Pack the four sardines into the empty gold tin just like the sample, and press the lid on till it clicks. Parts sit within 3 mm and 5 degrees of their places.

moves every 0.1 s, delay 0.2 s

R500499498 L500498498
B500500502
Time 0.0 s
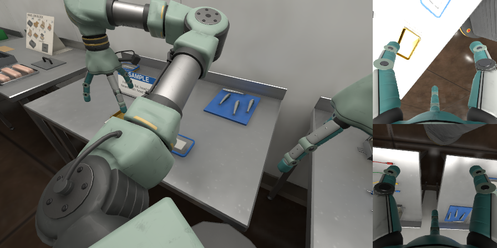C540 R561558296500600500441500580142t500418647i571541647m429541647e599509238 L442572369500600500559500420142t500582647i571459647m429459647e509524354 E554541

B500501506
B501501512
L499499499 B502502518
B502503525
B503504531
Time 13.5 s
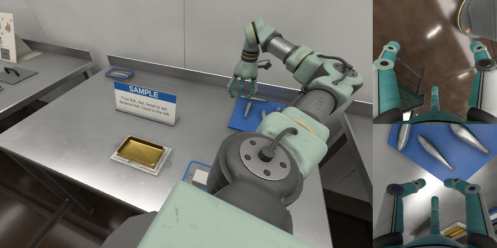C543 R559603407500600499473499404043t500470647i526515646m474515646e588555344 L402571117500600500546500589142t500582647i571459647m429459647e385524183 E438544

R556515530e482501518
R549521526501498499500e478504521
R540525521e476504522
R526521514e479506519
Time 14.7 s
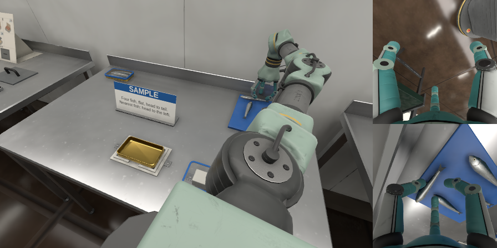C543 R588616423500600500476500403043t500470647i526515646m474515646e577556354 L402571117500600500546500589142t500582647i571459647m429459647e385524183 E438544

hold
R501497498
hold
R501497498
R500498498
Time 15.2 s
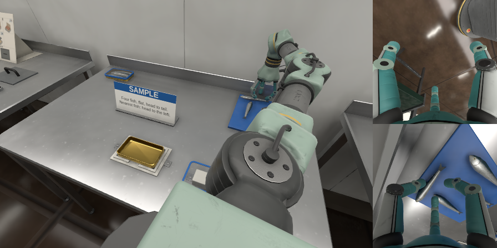C543 R588616423500600499476500403043t500470647i526515646m474515646e577556354 L402571117500600500546500589142t500582647i571459647m429459647e385524183 E438544

R500498498
hold
hold
R501501500
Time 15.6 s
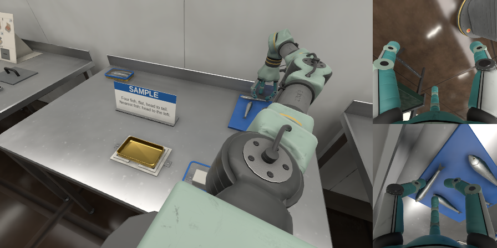C543 R588615423500600499476500403043t500470647i526515646m474515646e577556353 L402571117500600500546500589142t500582647i571459647m429459647e385524183 E438544

R502505501
R502512502
R501516501
R501515500501500500500
R500511499
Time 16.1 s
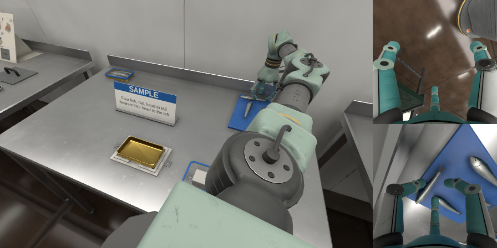C543 R588617423500600499476499403043t500470647i526515646m474515646e576557354 L402571117500600500546500589142t500582647i571459647m429459647e385524183 E438544

hold
hold
hold
R501499498
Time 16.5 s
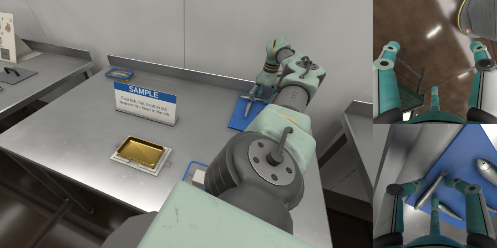C543 R588622423500600500476500403043t500470647i526515646m474515646e575558354 L402571117500600500546500589142t500582647i571459647m429459647e385524183 E438544

hold
hold
R500499499
hold
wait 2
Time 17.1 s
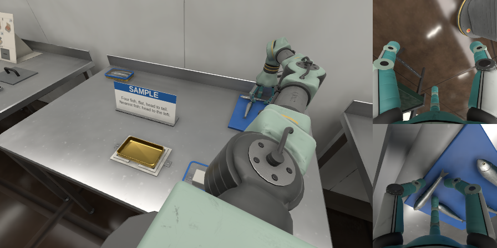C543 R588623423500600500476500403043t500470647i526515646m474515646e576559354 L402571117500600500546500589142t500582647i571459647m429459647e385524183 E438544

Rt500504500i497498500m503498500
Rt500512500i490494500m510494500
Rt500512500i490494500m510494500
Rt500512500i490494500m510494500
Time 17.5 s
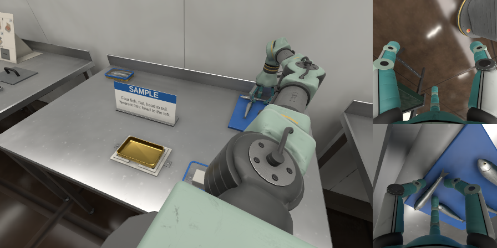C543 R588623423500600500476500403039t500473647i524514646m476514646e576559354 L402571117500600500546500589142t500582647i571459647m429459647e385524183 E438544

Rt500505500i495498500m505497500
Rt500501499i499499499m501499499
Rt500504497i496497497m504497497
Rt500505497i496496497m505496497
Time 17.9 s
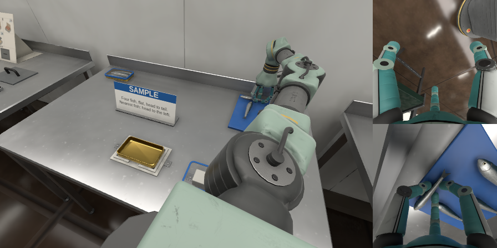C543 R588623424500600500476500403019t500483648i515510647m485509647e576559354 L402571117500600500546500589142t500582647i571459647m429459647e385524183 E438544

hold
Rt500505498i498497499m502497499
Rm501497499
Ri498497499
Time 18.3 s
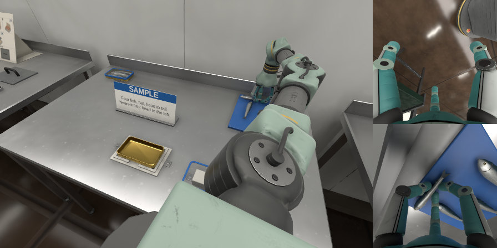C543 R588623423500600500476500403016t500483646i513509645m487509646e575559354 L402571117500600500546500589142t500582647i571459647m429459647e385524183 E438544

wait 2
R499493498
R498487496
R492481490i499496499m501496499
R485480483
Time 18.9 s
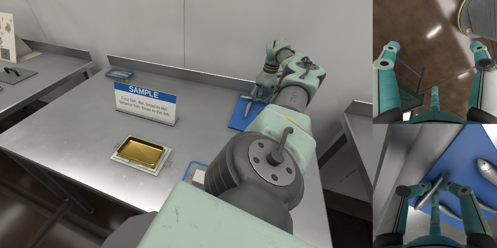C543 R588622423500600500476500403016t500483646i513509646m487509646e576559354 L402571117500600500546500589142t500582647i571459647m429459647e385524183 E438544

R474483473500500499500
R465489464e531504472
R457493458499501499500e528508470
R452495455499501499500e522509475
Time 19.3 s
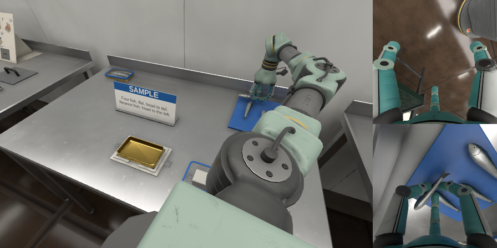C543 R582616418501600500476501403016t500483646i514508646m487508646e583557348 L402571117500600500546500589142t500582647i571459647m429459647e385524183 E438544

R450495455499501499500e516506481
R449496455499500499500e511505486
R447496456499500499500e505506493
R446496457498501499500e500506499
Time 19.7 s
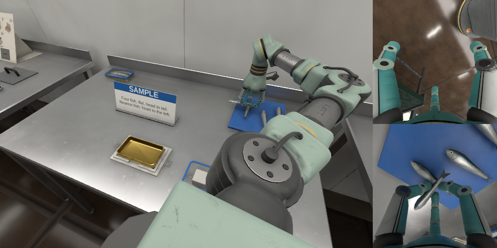C543 R566615403503600500475501403016t500483646i514508646m487508646e592559339 L402571117500600500546500589142t500582647i571459647m429459647e385524183 E438544

R445496458e496506504
R446496459498501499500e492505509
R445495460
R444495461499500499500i500497499m500496499
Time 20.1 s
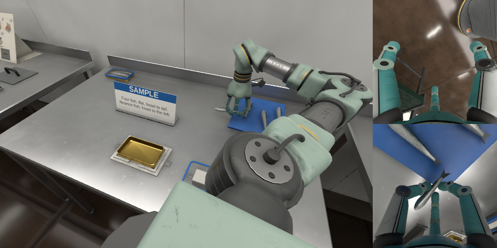C543 R548614389505600499474500403016t500483646i514508646m487508646e593561337 L402571117500600500546500589142t500582647i571459647m429459647e385524183 E438544

R443495462499500499500
R443496464499501499500e472502529
R443496465499501499500
R442496466499501499500
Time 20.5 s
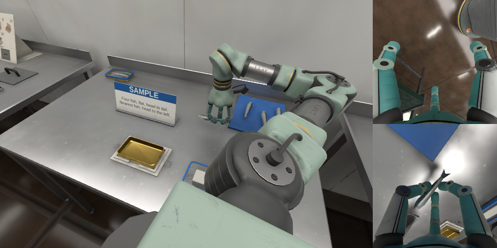C543 R529613375507600498474500403016t500483646i514508645m487508646e588562343 L402572117500600500546500589142t500582647i571459647m429459647e385524183 E438544

R442495467
R441495468498501499500
R441495469499501499500
R440495470499501499500
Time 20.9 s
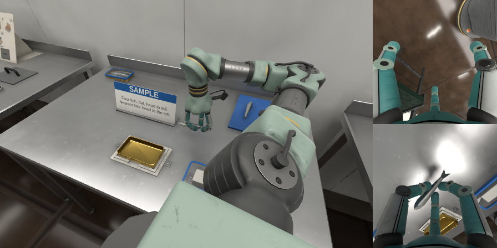C543 R507612363509600497473500404016t500483646i514508645m487508646e572559357 L402571117500600500546500589142t500582647i571459647m429459647e385524183 E438544

R439495471499501499500
R439496472
R439497474499501499500
R442500476e428479514
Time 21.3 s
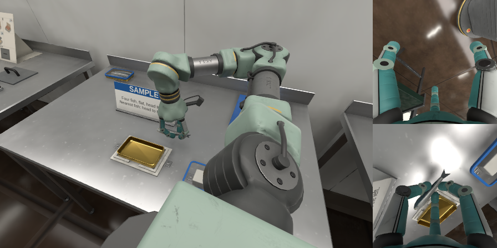C543 R489611354511599497472500404016t500483646i514508645m487508646e556551366 L402571117500600500546500589142t500582647i571459647m429459647e385524183 E438544

R449506480499500499500e435486509
R460511484e447492504
R474510489499500500500
R486505494
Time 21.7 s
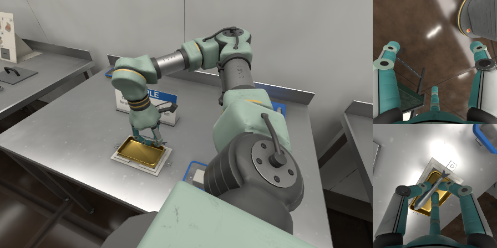C543 R471612346513599496472500404016t500483646i514508645m487508646e531544371 L402571117500600500546500589142t500582647i571459647m429459647e386524183 E438544

R495501497
hold
R500499500
hold
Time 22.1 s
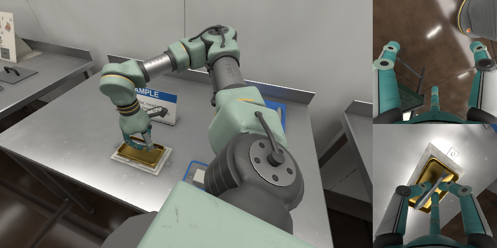C543 R465614344513599495471499404016t500483646i514508645m487508646e522543372 L402571117500600500546500589142t500582647i571459647m429459647e386523183 E438544

hold
hold
hold
R502499500
hold
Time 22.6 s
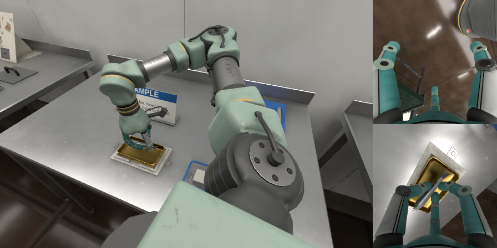C543 R465614344513599495471499404016t500483646i514508645m487508646e522543372 L402571117500600500546500589142t500582647i571459647m429459647e386523183 E438544

R502499500
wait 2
R501501500
R501504500
R501509500500501501500
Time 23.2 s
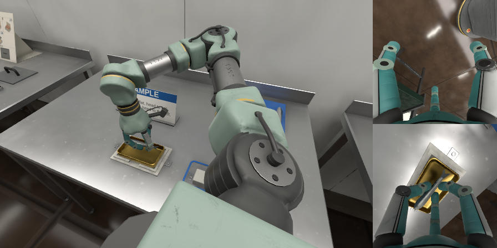C543 R465614344513599495471499404016t500483646i514508645m487508646e523543372 L402571117500600500546500589142t500582647i571459647m429459647e386523183 E438544

R502513500
R502513500
R501510500500500501500
hold
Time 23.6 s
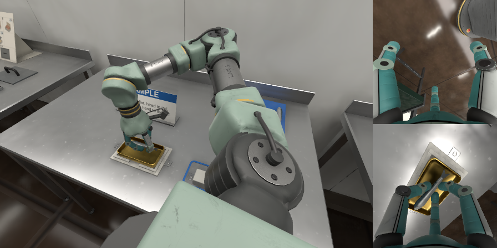C543 R465617344512599495471499404016t500483646i514508645m487508646e523544372 L402571117500600500546500589142t500582647i571459647m429459647e386523183 E438544

R500501500
hold
R501499500
hold
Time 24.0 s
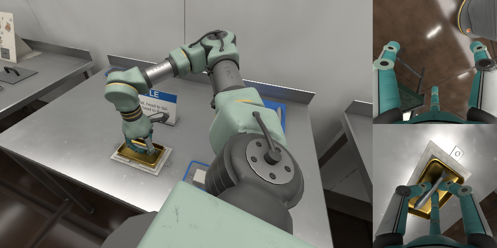C543 R465619344511599495471499404016t500483646i514508645m487508646e523546372 L402571117500600500546500589142t500582647i571459647m429459647e386523183 E438544

hold
Rt500503499i500499500m500498500
Rt500501500i499500500m501500500
Rt500499500i501501500m499501500
Rt500497500i503501500m497501500
Rt500496500i504502500m496502500
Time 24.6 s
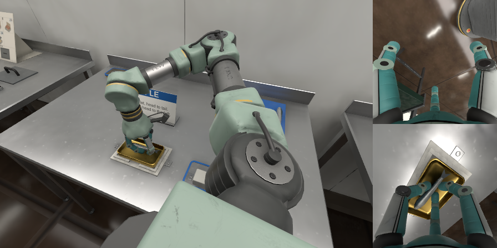C543 R465619344511599495471498404017t500482647i514509645m487509646e523546372 L402571117500600500546500589142t500582647i571459647m429459647e386523183 E438544

Ri504502500m496502500
Rt500497499m497501500
Rt500498500i502501501m497501501
Rt500499500i502501501
